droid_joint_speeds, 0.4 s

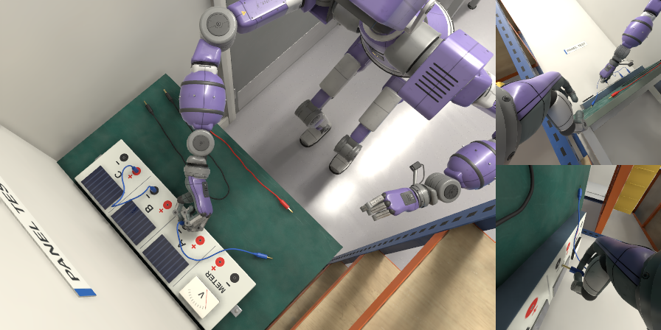R joints 124 24 -109 67 -5 -4 26, 785 -26 85, 93 -1 -36, 1 100 -1, 1, tips 18 35 106, 19 55 108, 7 46 62, -10 43 56. L joints -20 45 29 131 -6 16 55, 406 280 42, 74 -34 -57, -52 25 -82, 11, tips 18 -29 106, 18 -66 107, 6 -43 74, -10 -40 66. Torso joints 300. Base. Camera 760 210 1123, -20 -21 -96, -71 70 -1

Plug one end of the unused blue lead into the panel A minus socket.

[-0.06, -0.01, 0.04, -0.04, -0.04, 0.00, -0.03, 1.00, 0.000, 0.000, 0.000, 0.000, 0.000, 0.000, 0.000, 0.000, 0.000, 0.000, 0.000, 0.000, 0.00, 0.00, 0.00, 0.00, 0.00, 0.00, 0.00, 0.88, 0.000, 0.000, 0.000, 0.000, 0.000, 0.000, 0.000, 0.000, 0.000, 0.000, 0.000, 0.000, 0.000, 0.000, 0.000, 0.000]
